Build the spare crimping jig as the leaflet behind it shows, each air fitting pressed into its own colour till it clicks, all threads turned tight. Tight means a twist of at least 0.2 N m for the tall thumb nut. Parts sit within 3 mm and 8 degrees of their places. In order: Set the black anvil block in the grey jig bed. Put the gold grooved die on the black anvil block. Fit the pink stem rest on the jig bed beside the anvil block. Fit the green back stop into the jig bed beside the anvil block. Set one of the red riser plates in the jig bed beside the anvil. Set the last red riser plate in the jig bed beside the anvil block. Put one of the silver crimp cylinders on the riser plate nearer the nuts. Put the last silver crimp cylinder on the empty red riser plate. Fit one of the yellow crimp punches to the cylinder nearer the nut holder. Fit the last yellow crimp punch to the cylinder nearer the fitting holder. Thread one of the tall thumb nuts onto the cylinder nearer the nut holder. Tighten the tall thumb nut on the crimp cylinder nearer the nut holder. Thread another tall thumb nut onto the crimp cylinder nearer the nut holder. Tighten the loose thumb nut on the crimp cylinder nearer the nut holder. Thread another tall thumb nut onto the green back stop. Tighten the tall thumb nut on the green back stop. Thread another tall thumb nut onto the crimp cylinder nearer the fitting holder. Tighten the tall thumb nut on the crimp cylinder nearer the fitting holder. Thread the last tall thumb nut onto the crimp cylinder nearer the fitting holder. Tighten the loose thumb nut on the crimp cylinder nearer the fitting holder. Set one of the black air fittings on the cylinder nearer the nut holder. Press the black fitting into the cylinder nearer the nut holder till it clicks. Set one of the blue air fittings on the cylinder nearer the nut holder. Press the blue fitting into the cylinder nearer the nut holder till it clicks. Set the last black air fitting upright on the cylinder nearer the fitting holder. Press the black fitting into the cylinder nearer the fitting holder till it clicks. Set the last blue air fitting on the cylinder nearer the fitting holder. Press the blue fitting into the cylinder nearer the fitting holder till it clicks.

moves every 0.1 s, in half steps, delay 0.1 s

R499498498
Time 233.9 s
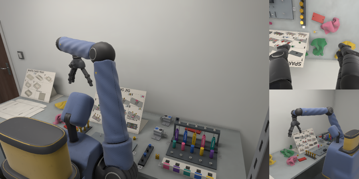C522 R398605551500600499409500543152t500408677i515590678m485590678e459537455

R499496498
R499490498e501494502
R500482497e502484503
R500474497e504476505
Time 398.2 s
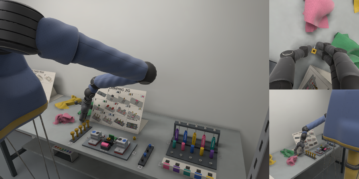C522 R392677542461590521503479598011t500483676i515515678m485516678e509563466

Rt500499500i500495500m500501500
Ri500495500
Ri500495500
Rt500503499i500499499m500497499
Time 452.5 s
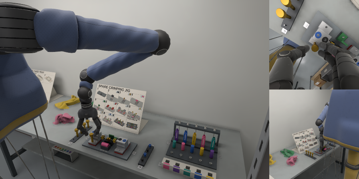C522 R427658469500600499598500520028t500474676i515524678m485524678e524525465

R498498497500402500500
R498496497500402500500
R498498497500412500500e502488499
R499498498500446500500
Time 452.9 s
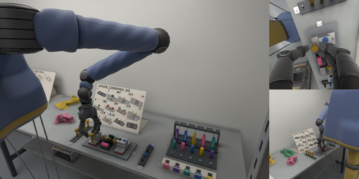C522 R428658469500600499562501578028t500474676i515524678m485524678e524523467

hold
hold
hold
R498498497500502500500t500505500i500496500m500496500
R498498497500504500500
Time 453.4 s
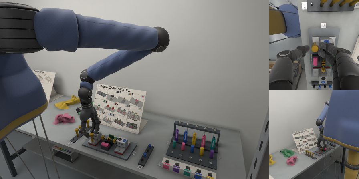C522 R428659469500600499549501587028t500474676i515524678m485524678e524522467

R498498497500510500500t500505500i500496500m500496500
R497498500499516498500t500504500i500496500m500496500
R496498501499536498500t500508497i500494498m500494498
R496498501500558500500t500519492i500485495m500485495
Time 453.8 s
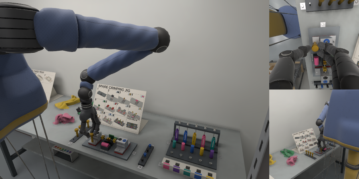C522 R428659468500600498555501584018t500480677i515520678m485520678e524522467

R496498501500580500500t500525488i500482492m500481492e509506485
R496496501502594499500
R496496501502598499500t500522490i500485494
R497496502500600500500t500520491i500487495m500484494
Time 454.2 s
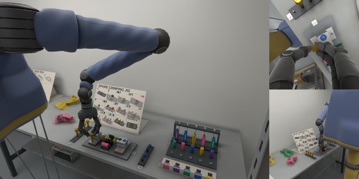C522 R427659469500600498590501544011t500483675i515516676m485518677e524524466

R498496501500600500500t500517492i500488496m500485494e508506484
R498496501502602499500t500516493i500489496m500486495
R498496501500600497500t500515494i500490497m500487496
R498496501499600498500e509508485
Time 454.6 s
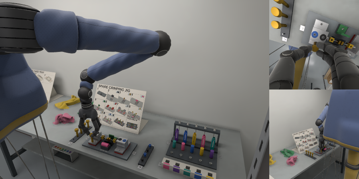C522 R427659469500600499596500474012t500483675i515516677m485518677e525526464

R500498500500600500500t500514494i500491497m500488495
R500498500502600499500t500512495i500492497m500489496e511508481
R500498500502600499500t500511496i500494498m500491497
R500498500500600500500t500510496i500495498m500492497e509504483
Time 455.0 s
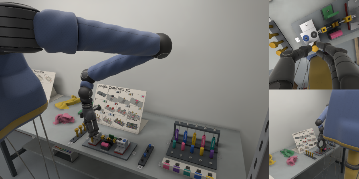C522 R428659470500600499555499416012t500482676i515516677m485518677e526529462

R500498500500602500500t500509496
R499498498499602498500i500496498m500492497
R499498498499600498500t500508497m500492497
R499498498500600500500t500509497e508506481
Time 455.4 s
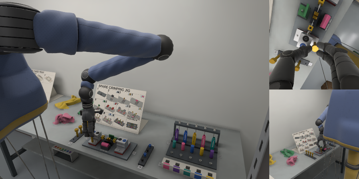C522 R429659470500600498484498401013t500482676i515516677m485518678e527531460

R500496497502600499500t500512496i500493498m500490497
R499498498502600499500t500513495i500492498m500489496
R499498498500600500500t500512495e508508481
R498498497500600500500t500510496i500494498m500490496
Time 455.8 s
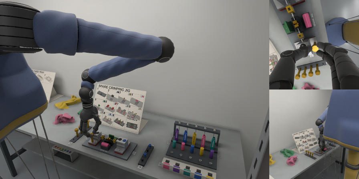C522 R429659470500600499423499436012t500483676i515517677m485518678e528533457

R498498497500600500500t500508497i500495498m500492497
R498498497500602500500t500507498i500496499m500493498
R498498497499600498500t500506498i500497499e506506488
R496498498499600498500
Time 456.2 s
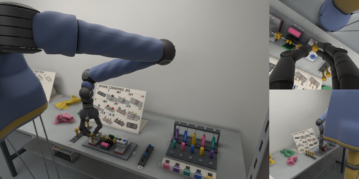C522 R429659469500600499400500504013t500482676i515517677m485518678e529535454

R496498498502598499500t500505498i500497499m500494498
R496498498502598499500t500504498i500498499m500495498e506508485
R496498498500596500500m500496498
R496498498500596500500i500499499
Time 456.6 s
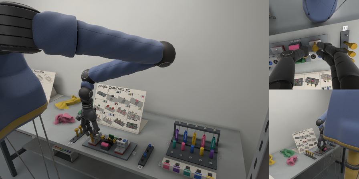C522 R429659468500600499427501569013t500482676i515517677m485518678e529537454

R496498498500598500500t500506498i500498499m500494498e503506488
R497498500500598497500t500509497i500495499m500491497
R496498501500596497500t500513495i500492498m500488496
R497498500500576500500
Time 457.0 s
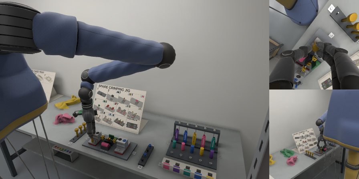C522 R428659468500600498488502599013t500482676i515517677m485518677e528539454

R499498498500538500500t500512495m500490496
Rt500510496i500495498m500492497
Rt500509497i500496499m500493498
Rt500508497i500497499
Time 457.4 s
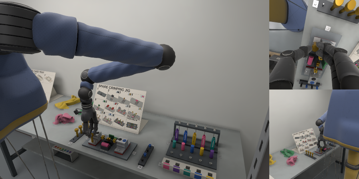C522 R428659468500600498523502597012t500482676i515516677m485517677e529540453

R499496498500496500500t500504499i500498500m500497499
R500496500500490500500t500501500i500499500m500499500
R500496500500476500500t500499500i500501500m500501500e505488496
R500498500502458499500t500497500i500503500m500503500
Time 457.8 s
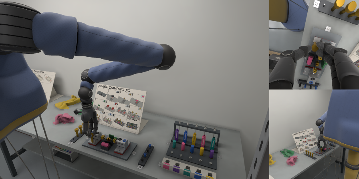C522 R428659468500600498518502598014t500481677i515517678m485518678e529540452

R500498500502438499500t500497499i500504499m500504499
R499498498500418500500t500496499i500506500m500505500
R499498498500406500500t500496500i500505500e505488496
R499498498500404500500
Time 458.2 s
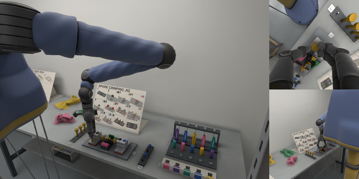C522 R429659468500600499470501595023t500477676i515522677m485522677e529539453

R498496501500404500500m500502500
R498496501500402500500e502488499
R498498501499402498500m500501500
R498498501499402498500
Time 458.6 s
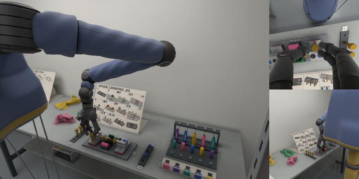C522 R429658469500600499415501553027t500475676i515524678m485524678e529536454

R497498500498404501500e505488496
R497498500498404501500
R497498502500402500500
R497498502500402500500e503490500
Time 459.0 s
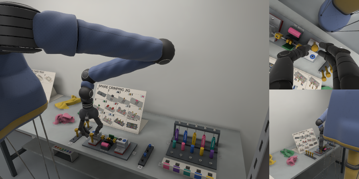C522 R429659469500600498401500485027t500475677i515524678m485524678e528534456

R497498502500402500500
R496498501500402500500e506488501
R496498501500400500500
R496496501500400500500e501490502
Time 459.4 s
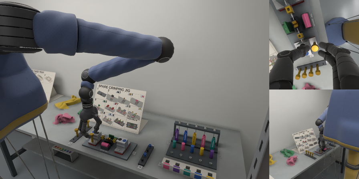C522 R429659470500600498435499424027t500475676i515524678m485524678e527533458

R494496499500398500500e501486504
R494498499500398500500
R494498499500398500500
R494498499500398500500e507488500
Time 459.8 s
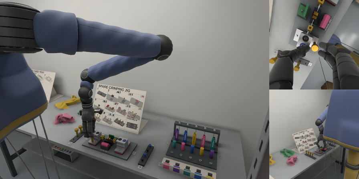C522 R428659470500600498503498400027t500475676i515524678m485524678e526530461

R496498498500400500500
R496498498500398500500
R496498498498400501500e504486499
R496498498498400501500
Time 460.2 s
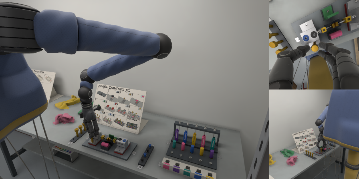C522 R428659470500600499569499428027t500475677i515524678m485524678e526529462

R496496498500400500500
R496498495500400500500e503488500
R496498495500398500500
R498498497500398500500
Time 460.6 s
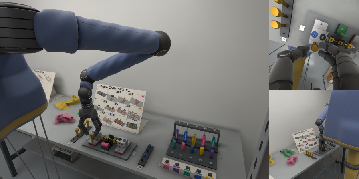C522 R428659469500600498600500492027t500475676i515524678m485524678e525526464

R498498497500400500500e502490499
R498496497500402500500
R498496497498402501500
R498498497498404501500e506484498
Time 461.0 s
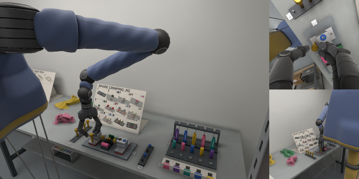C522 R428658469500600499579500561027t500475677i515524678m485524678e524524466

R499498498500428500500
R497498500500464500500
hold
hold
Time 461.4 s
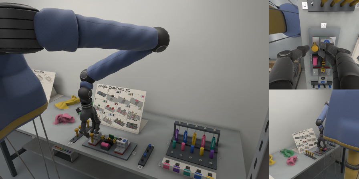C522 R428659469500600498548501588027t500475677i515524678m485524678e523522467

Rt500501500
R498498497500504500500t500505500i500496500m500496500
R498498497502506499500
R498498497502508499500t500505500i500496500
R496498498500516500500t500505500i500496500m500496500
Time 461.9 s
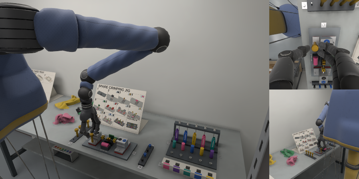C522 R428659468500600499550501587021t500478676i515522678m485522678e524522467

R496498501500536500500t500505500i500496500m500496500
R496498501500558500500t500499500i500496500
R496498501500578500500t500501499i500501500m500501500e509508485
R496498501500594500500t500512495i500494497m500493497
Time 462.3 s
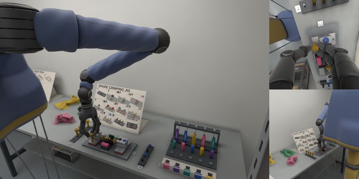C522 R428659468500600499570501572016t500481677i515518678m485519678e524523466

R496498501502600499500t500523490i500486494m500485494
R498498501502600499500t500529486i500479491m500478491e511508484
R498498501500600500500
R500498503500600500500t500526487
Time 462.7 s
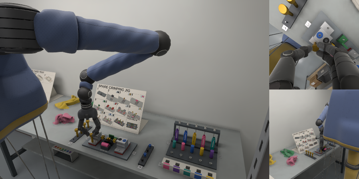C522 R427659469500600499599500510011t500484676i515518677m485518677e525526465

R501496502500602500500e508508481
R500498500500600500500
R500498500499602498500
R502496499499602498500e506504488
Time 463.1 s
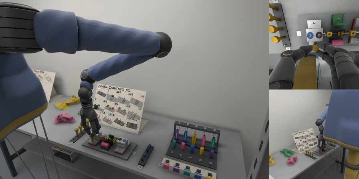C522 R428659470499600499581500441011t500484676i515517677m485517677e526528462

R502498499500600497500
R502498499502600499500
R500496497500600500500e511508479
R500498497500600500500
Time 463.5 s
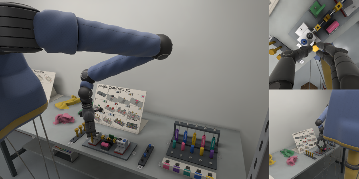C522 R428659470500600499521499402011t500484676i515517677m485517677e527530460

R500498497499600498500
R499496498500600500500e506506485
R499498498500600500500
R499498498500602500500
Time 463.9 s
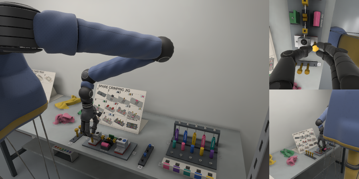C522 R429659470500600499451499413011t500484676i515517677m485517677e528532458

R497498500500602500500e506508485
R497498500500602500500
R497498500500604500500
R497498500500604500500e507510482
